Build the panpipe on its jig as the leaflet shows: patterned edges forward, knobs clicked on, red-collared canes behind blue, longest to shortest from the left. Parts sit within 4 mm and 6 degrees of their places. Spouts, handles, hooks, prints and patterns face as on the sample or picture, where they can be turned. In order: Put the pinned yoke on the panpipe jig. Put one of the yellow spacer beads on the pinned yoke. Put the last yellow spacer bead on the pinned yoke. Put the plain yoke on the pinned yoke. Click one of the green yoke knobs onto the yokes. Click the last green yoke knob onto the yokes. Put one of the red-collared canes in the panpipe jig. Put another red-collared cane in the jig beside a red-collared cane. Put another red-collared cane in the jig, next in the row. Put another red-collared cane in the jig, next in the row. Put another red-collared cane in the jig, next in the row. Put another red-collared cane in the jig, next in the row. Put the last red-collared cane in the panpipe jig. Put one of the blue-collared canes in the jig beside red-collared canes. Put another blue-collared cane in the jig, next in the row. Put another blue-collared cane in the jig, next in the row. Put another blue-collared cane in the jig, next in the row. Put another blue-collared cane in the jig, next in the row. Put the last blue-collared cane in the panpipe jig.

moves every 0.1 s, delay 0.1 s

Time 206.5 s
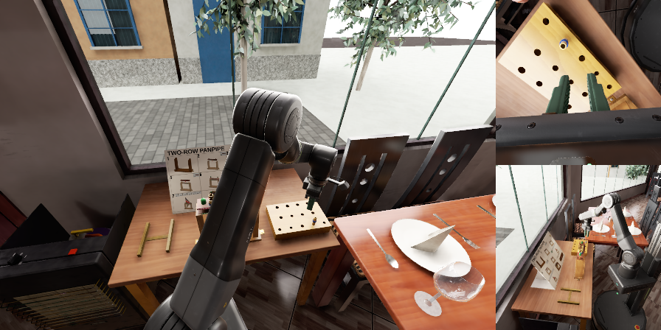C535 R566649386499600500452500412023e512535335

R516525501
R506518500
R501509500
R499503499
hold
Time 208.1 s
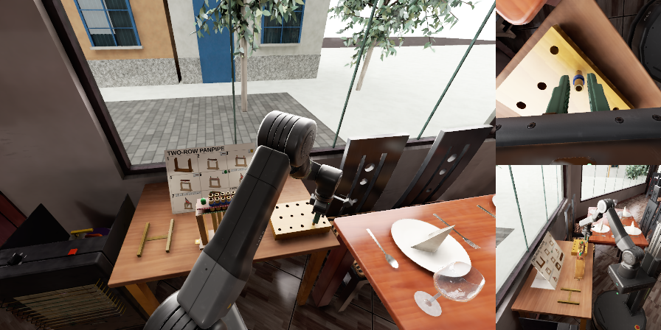C535 R575671387500600500453500412023e522548344

hold
R500499500500500500485
hold
hold
R499499499
hold
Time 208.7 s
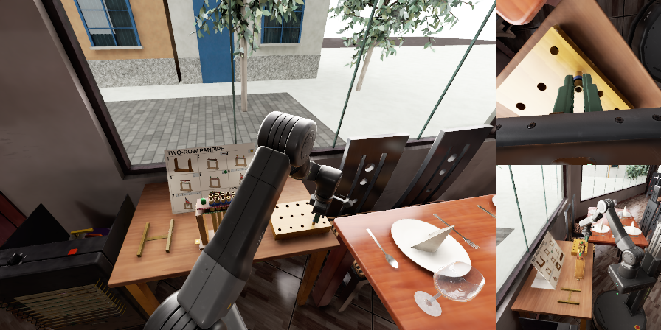C535 R575671387500600500453500412011e522549344

hold
R500490499500500500496
R500481499500500500504
R499472500
R498465500
R496458499
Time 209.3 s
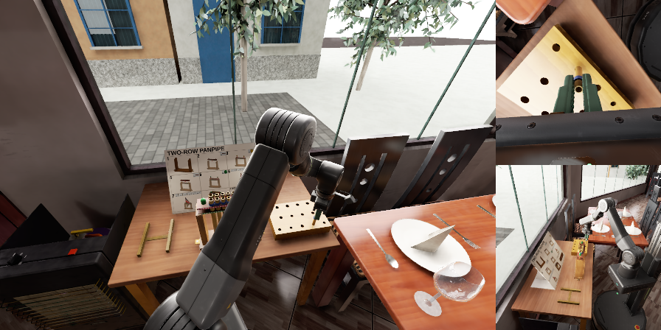C535 R575664387500600500453500412011e520545342

R491455498
R479456497
R467459496
R458464495
R454469494
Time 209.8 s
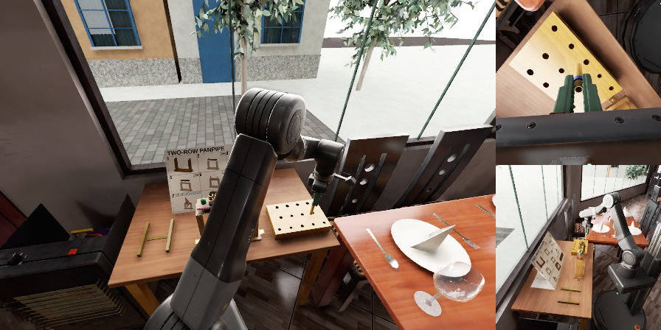C535 R566641386500600500453500412011e509532332

R452472494
R452473495
R452472495
R453472494
R453472494
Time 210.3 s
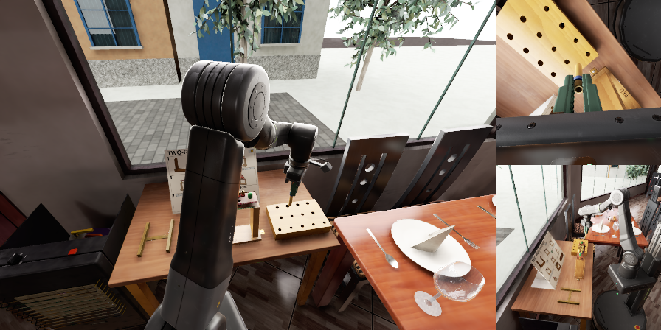C535 R544627384500600500453500412011e492520320

R452472494
R452472494
R452472494
R452472494
R453474494
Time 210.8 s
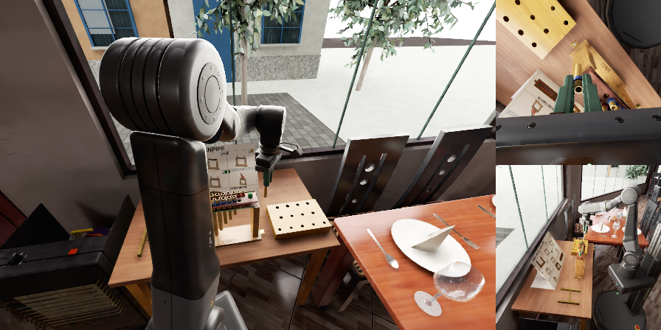C535 R516611381500600500453500412011e479513305

R455482494
R460493495
R475505497
R490512499
R498510500
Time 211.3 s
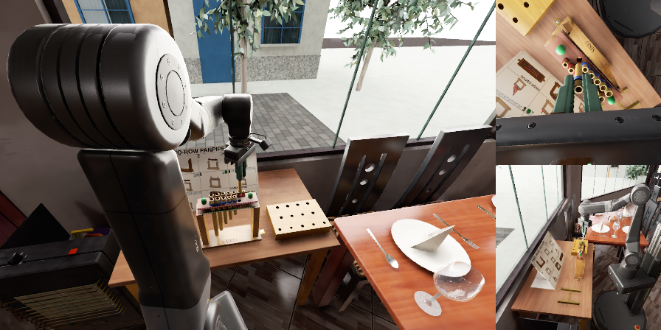C535 R495604378500600500453500412011e473511295

hold
hold
hold
R500507500
R500515500
R500518500
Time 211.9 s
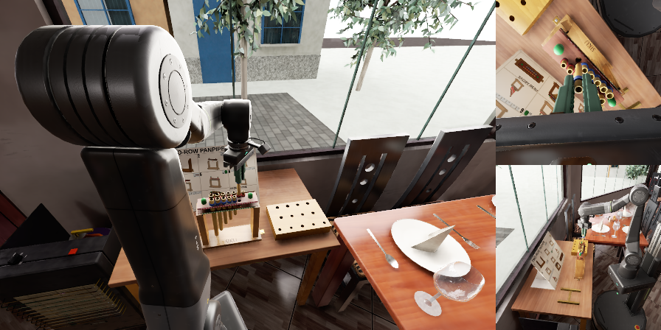C535 R495608378500600500453500412011e473511297

R500517499
R500513499
R500509499
hold
R499501499
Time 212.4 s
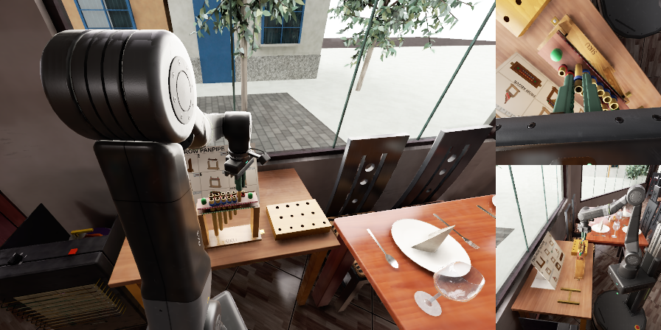C535 R495616378500600500453500412011e474512301

R499500499
hold
R500500500
R500504499
R500509499
R499512499
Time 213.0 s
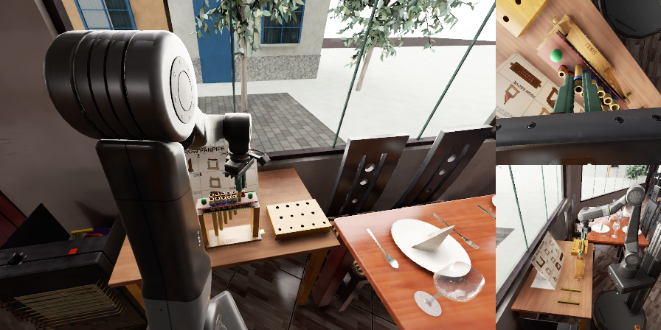C535 R495617378500600500453500412011e474512301

R499512499
R499511499
R500512500
R500512500
R500512499
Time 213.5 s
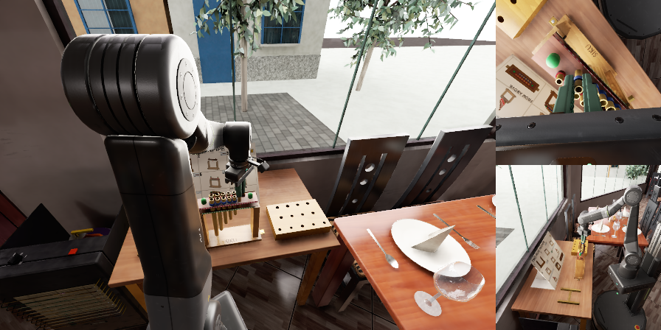C535 R495624378500600500453500412011e474513305

R499511499
R499510499501500500510
R500506499500500500504
R500501499
hold
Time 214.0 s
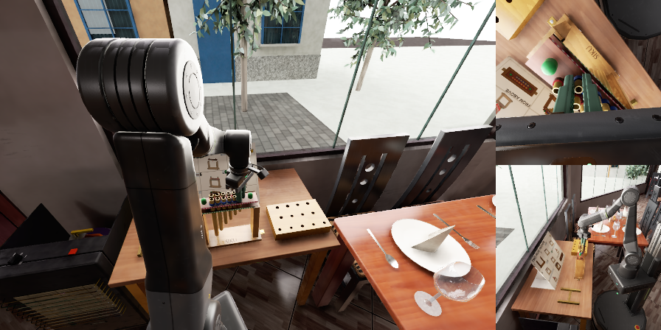C535 R495629378500600500453500412011e474514308

hold
hold
hold
hold
R500492500
R499482499
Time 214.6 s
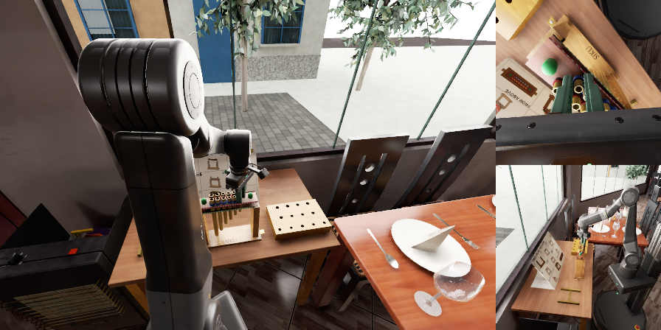C535 R495629378500600500453500412015e474514308

R498469497
R497460495501500500540
R492456487500500500540
R487458478500500500540
R482463470500500500540
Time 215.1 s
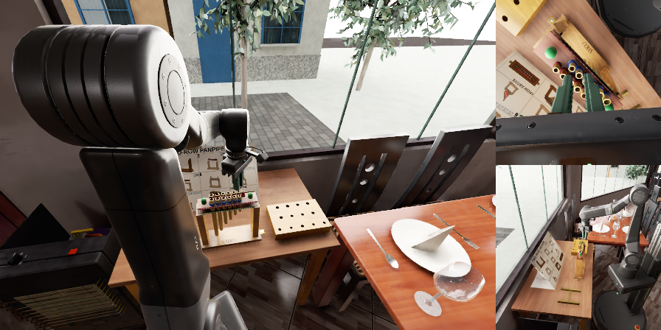C535 R492610375500600500453500412017e473511296

R480467466500500500540
R480470466499500500540
R481473469499500500540
R486481477500500500540
R491488486500500500536
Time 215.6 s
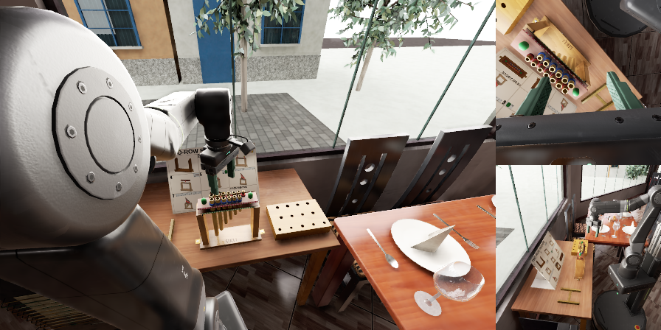C535 R483594358500600501453501412085e473510272

R496494494
hold
R499500500
hold
hold
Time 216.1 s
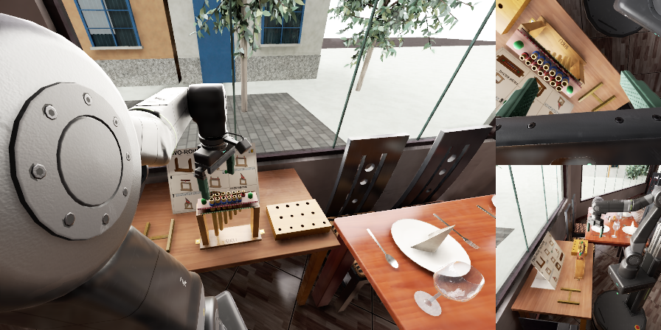C535 R481592356500600500453500412110e473510266

hold
hold
R500500500
hold
hold
